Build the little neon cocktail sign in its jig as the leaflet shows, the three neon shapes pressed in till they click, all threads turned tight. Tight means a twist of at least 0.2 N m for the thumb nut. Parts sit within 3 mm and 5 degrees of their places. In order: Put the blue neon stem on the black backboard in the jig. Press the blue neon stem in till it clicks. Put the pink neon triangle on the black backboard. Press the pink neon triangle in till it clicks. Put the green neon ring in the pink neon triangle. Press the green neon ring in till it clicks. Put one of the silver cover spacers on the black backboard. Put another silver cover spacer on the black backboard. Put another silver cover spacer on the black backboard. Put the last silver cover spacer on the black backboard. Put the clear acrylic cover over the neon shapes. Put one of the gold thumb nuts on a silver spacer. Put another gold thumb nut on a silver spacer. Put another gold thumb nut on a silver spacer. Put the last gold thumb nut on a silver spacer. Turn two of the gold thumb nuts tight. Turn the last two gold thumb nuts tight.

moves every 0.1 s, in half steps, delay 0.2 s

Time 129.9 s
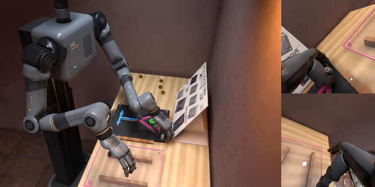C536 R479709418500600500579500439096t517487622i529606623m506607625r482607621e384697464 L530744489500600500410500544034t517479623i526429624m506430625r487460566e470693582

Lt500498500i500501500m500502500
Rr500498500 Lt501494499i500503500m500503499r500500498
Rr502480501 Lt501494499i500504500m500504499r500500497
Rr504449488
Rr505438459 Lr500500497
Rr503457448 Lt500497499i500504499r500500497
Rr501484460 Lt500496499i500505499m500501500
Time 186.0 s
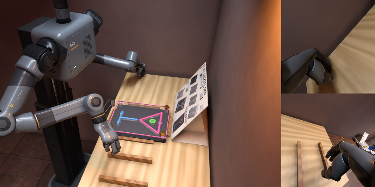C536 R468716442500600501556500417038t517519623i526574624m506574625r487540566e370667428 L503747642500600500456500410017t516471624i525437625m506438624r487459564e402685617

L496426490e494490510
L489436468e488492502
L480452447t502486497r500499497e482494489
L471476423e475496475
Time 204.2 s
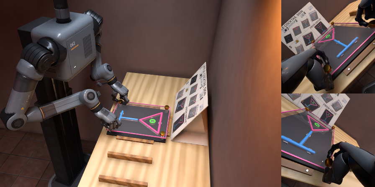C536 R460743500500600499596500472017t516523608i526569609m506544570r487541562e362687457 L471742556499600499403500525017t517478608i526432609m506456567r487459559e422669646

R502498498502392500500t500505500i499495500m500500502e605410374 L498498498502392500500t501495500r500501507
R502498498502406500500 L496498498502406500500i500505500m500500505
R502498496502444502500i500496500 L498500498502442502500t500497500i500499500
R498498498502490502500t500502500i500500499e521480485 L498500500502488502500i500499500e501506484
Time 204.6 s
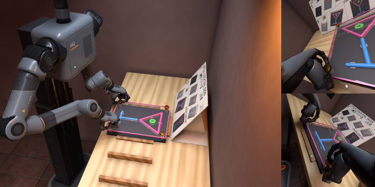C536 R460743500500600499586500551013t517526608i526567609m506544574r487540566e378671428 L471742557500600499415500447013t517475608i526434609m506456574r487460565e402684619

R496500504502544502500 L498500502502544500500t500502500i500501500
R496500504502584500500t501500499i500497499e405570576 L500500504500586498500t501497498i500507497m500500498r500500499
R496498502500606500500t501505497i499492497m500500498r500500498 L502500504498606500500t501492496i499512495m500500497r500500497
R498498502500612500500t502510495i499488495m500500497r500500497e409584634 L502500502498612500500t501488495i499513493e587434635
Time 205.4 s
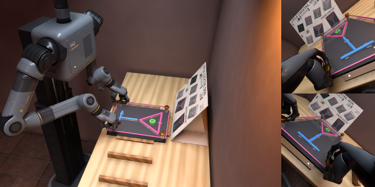C536 R460743501499600501596501474008t517529607i525563608m506544572r487541564e363688459 L471743556500600501403500523009t517472607i525437607m506456571r487460563e425668647

R502498500498608500500t502509496i499490495m500500497r500500497e529532639 L504500498498610502500t502490496i499510495m500500497r500500497
R502498500498602500500t502507497i500492496e545522616 L504500498498604502500t502493498i500508497
R500498500500566500500t501503499i500497499m500500501r500501500 L506498500498568502500t501497499i500503499m500500501r500500501
R500498500500520502500t501500500i500501500r500500502 L506498500498522502500t499500500i500499500
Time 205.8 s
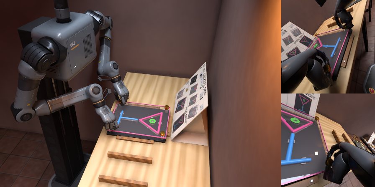C536 R460743501500600501555500416008t516529607i525563609m506544569r487541561e365694482 L471742556500600501442500582008t517472607i525438608m506456568r487460560e447654654

R498498498500462500500t500499500i500502500 L500500498500464500500t499501500e464522503
R500500498500416500500t500498500 L498500498500416500500t498502500i500499500
R498500496500392500500t500497501i500502500e470476357 L500500500500392500500t499503501i500498500e369582487
R498500494500386500500t500496500i500504500 L500500500500386498500t500504500i500497500
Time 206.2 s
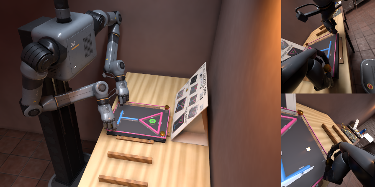C536 R460742501500600500539500408010t516528608i526564609m506544569r487541561e368695488 L472742556500600500458500591010t517473607i526436609m506456569r487460561e455649654

R500502496502386500500t500496500e500448342 L498500500502386498500t500504499i500497499e362596439
R500500500502386500500t500499499i500503500m500500501 L496500500502386500500t501504500i500498500
R500500500502386500500t501500500m500500503r500500503e544424350 L496500500502386500500t501500500i500498500m500500502r500500502e384588392
R500500500502386500500t501502500i500498500m500500505r500500505 L496498500502386500500t501498501i500501501m500500506r500500506
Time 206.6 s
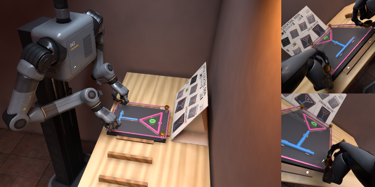C536 R460743500500600499593500464016t516524608i526568609m506544570r487541562e364688457 L472742556500600500406500533016t516477607i526433608m506456569r487460561e427667648

R502500500504388500500t501505500i500495500 L496498498502390500500t501495500i500504500
R500500498504394500500 L498500496502394500500t501495500e441552362
R500498496502428500500i499496500e578434439 L498500498502428500500t500496500i500502500
Rt500498500i500499500 Lt500497500i500499500
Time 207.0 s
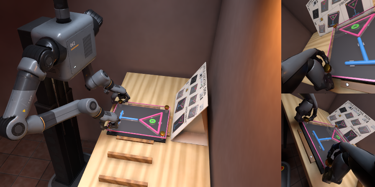C536 R460743501500600499590501544014t517525608i526567609m506544574r487540566e378672429 L471742557500600499412499453015t517476608i526433609m506456574r487460565e404683623

R498498502502526502500t500503498i499494497m500500498r500500498e459528524 L498500504502526500500
R496498502502572502500t501509496i499489494m500500497r500500497 L498500504500572500500t501499499i500504499
R496498502500600500500t502512495i499487493 L500500502498598500500t501494497i499510496m500500497r500500497
R498498502498610500500i499488494m500500497r500500497 L502500502498608500500t501489495i499514494e579436633
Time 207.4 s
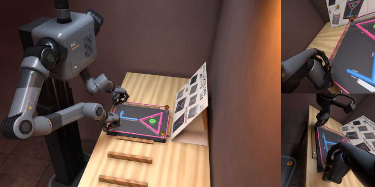C536 R461743500500600500577500564011t517527607i526565609m506544574r487541566e384667423 L471742556500600500425500434011t517472608i526433609m506456575r487460567e402686614

R498498502498612500500t503512496i499487494m500500497r500500497e420572649 L504500500498612500500i499512494m500500497r500500497
R500496502498612498500t503511496i499488495m500500497 L504500500498614500500t501488496i499513495m500500497r500500497
R500496502498612498500i499489495m500500497r500500497e476554659 L504498500498614500500i499511495m500500497r500500497
R500498504498614500500t503510496i499490495m500500497 L504498500498612500500t502489496m500500497r500500497
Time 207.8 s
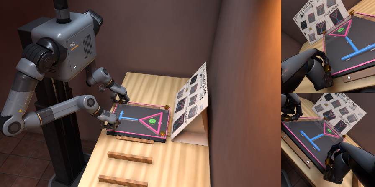C536 R460743500499600501600501492008t516529607i525563608m506544570r487541562e364684450 L471742556500600501400500504008t517471607i525437608m506456572r487460564e418674640

R502498504498612500500t503508497i499491496m500500497r500501497e528534647 L506500498498610502500t502492497i500508497m500500497r500500497e642406538
R504496504500608500500t503507497i499492496m500500497e547522624 L506500498498610502500t501495498i499505498m500500497
R504496504500582500500t502504499i500496498m500500499r500500499 L506500498498584502500t501497499i500503499m500500499r500500499
R504498504500542500500t500500499i500499500m500500502r500499501 L506500500498542502500t500499500i500501500m500500502r500500502
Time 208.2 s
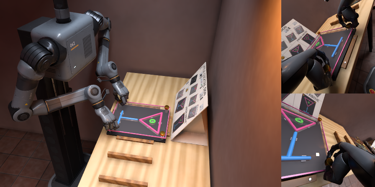C536 R459743501500600500553500415008t516528607i525563609m506544566r487541559e365694488 L471742556501600501444500583009t517472607i525437608m506456568r487460560e452651654

Rt500499500i500501500r500499502 Lt499500500i500499500r500500502
Rt500498500i500501500 Lt499501500i500499500
Rt500497500i500501499 Lt499502500i500498500
Rt500497500i500502499 L504500498t499503500i500498500
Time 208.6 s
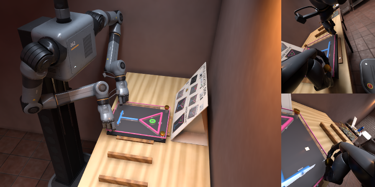C536 R459743501501600500527500404010t515527607i526565610m506544567r487541559e368695495 L472742556500600500469500595010t518472608i526436609m506456568r487460560e459646654

Rt501496499i501504499 Lt499505501i500496500
Rt501498500m500500501 Lt499504500
Rt501499500m500500504r500500503
Rt501500501m500500505r500500505 Li500500499
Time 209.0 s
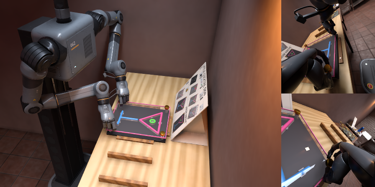C536 R460742501500600500527500404015t515524607i526567609m506544568r487541560e368695495 L472742556500600500469500595015t517476608i526433609m506456569r487460561e459646653

Rm500500505r500500505 L498500498t500500499i500501500
Rt501500500r500500504 Lt500498500i500499500m500500501r500500501
Ri500500501m500500502 Li500499500m500500502r500500502
Li500499500m500500503r500500503
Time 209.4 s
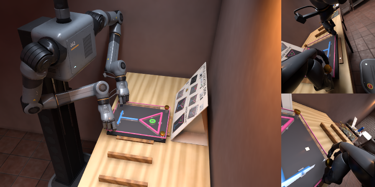C536 R460742501500600500527500404017t516523608i526569608m506544572r487540564e368695495 L472742556500600500469500595018t516478607i526432608m506456569r487460561e459647653

R500500498500492500500m500500501 L500500500500492500500
R498500498500454500500 L498500500500454500500t501500500e448530506
R496500498500412500500 L496500500500412500500
R494498498500392500500e466478355 L494500500500392498500e371582487
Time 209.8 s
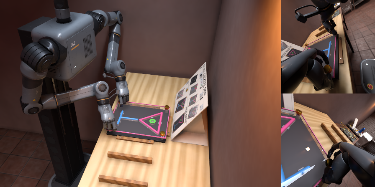C536 R460743501500600500534500406017t517523607i526569609m506544574r487540566e368695494 L472742556500600500463500593016t517476607i526431608m506456572r487460564e458647653

R496498496500388498500 L494500500502388498500
R500500496500388498500 L496500500502388500500
R502500498502388500500e524440343 L498500502502386500500m500500501r500500501e375594415
R502500500502388500500 L498500502502386500500m500500502r500500502
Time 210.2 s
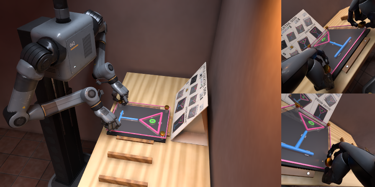C536 R459742500500600499590500457017t517523607i526569609m506544575r487540566e362690467 L471742556500600499409500541017t517476607i526431608m506456572r487460564e435663651

R502500498502388500500t500503500i500497499 L496500498502388500500t500497500i500502500m500500503r500500503
R502500498502390500500t500505500i499495499 L496498498504392500500t500495500i500504500r500500502e421566367
R500500498502398500500 L496498496504400500500
R502498498502432500500i500498500 L498500498502432500500i500499500
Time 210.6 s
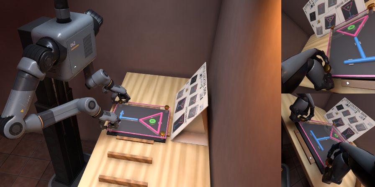C536 R460743500500600499593500537015t517524607i526568609m506544575r487540566e371677436 L471742557500600499408499460015t517475608i526432608m506456574r487460566e410680630

R502498498502476502500t500502500i500501500e541466470
R498498502502530502500 L498500502500528500500t500499500
R496498504502576502500t500499499i500498499e416560561 L500500502500576500500t500502500i500501500e544472600
R496498504500602500500t501504498i499492497m500500498r500500498 L500500502500602500500t500497498i499507498m500500498r500500498
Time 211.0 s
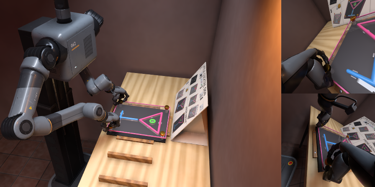C536 R461742500500600499573500568011t517528608i526567609m506544575r487540566e387664421 L471742556500600500429500429011t518472608i526432609m506456575r487460567e401687612

R500498502498612500500t501509496i499487495m500500497r500500497e403586626 L504500502498612500500t501491496i499512496m500500497r500500497
R500500500498614500500t502511496i499487494 L504500500498614500500t501488495i499513494r500500497
R502500498498614500500t502511496i499488494m500500497r500500497e450570652 L504500498498614500500i499510495m500500497r500500497e618410608
R502498498498614500500t503512496m500500497r500500497 L504500498498612500500t501487496i499511496m500500497r500500497
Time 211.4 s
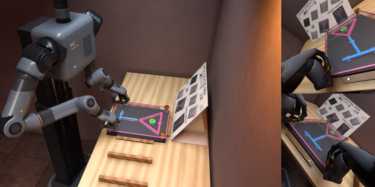C536 R460743501499600501600501490008t516529606i525563608m506544572r487540564e365683448 L471742556500600501400500507008t518471606i526436608m506456573r487460564e419674641

R500498500498614500500t503511496i499489495m500500497e500546654 L506498498498612500500t502488496i499510496m500500497r500500497
R500498500498612500500t502509496m500500497r500500497 L506498498498614502500m500500497r500500497
R500500500500608500500t502508497i499491496e541524629 L506500496498612502500t502490496i499509496
R500500500500578500500t501503499i500496498m500500499r500500499 L506498498498578502500t501495498i500504498m500500499r500499500
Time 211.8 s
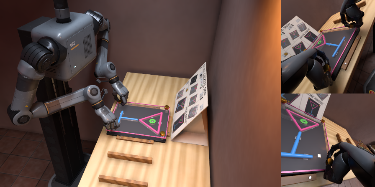C536 R460742501500600500567500426007t516530607i525564609m506544569r487540561e363692473 L471742556501600501430500571008t517470607i526436608m506456569r487460561e439659653

Rt501500500i500500499m500500502r500500502 L506498498498534500500t500499500i500499500m500500502r500500502
R496498498500476500500t500499500i500501500r500500502 L502500498500478500500t499500500i500499500
R496500498500426500500t500498500i500502500e472492403 L500500498500428500500t499501500i500498500e418550503
R498500496500398500500t500497500i500502500 L498500498500400500500t499502500i500498500
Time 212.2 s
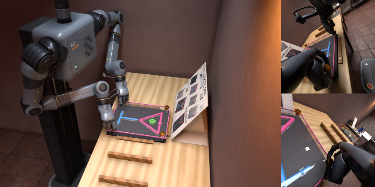C536 R460742501500600500530500405008t516529607i526565609m506544569r487540560e369695492 L472742556500600500466500594010t517472607i526435608m506456569r487459561e459647654

R500500496500388498500t500496500i500503500e478464349 L500500498500390500500t500503501i500497500
R500500498502386498500t500496500 L498498500500386500500t500503501
R500500498502386500500t500498500i500502500m500500501r500500501e516438345 L498498500502386498500t501503500i500499500e369596423
R500498500502386500500m500500503r500500503 L496500500504386500500t501501499
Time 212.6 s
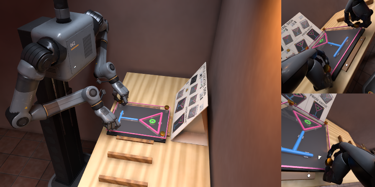C536 R460743500500600499586500449014t516526607i526568609m506544570r487540561e364692467 L471742556499600499412500548014t516474608i526432608m506456570r487460562e437661652

R502498500502386500500t501500501i500499500m500500505r500500505e564418357 L496500500502386500500t501500500i500500501m500501505r500500504e395582380
R502500500502388500500t501504501i499495500 L498500500502388500500t501495501i500504501r500500505
R502500500502390500500 L498500498502392500500m500500504
R502498498504416500500t501504500i500495500r500500501 L496498496502416500500t500496500i499505500e458538388
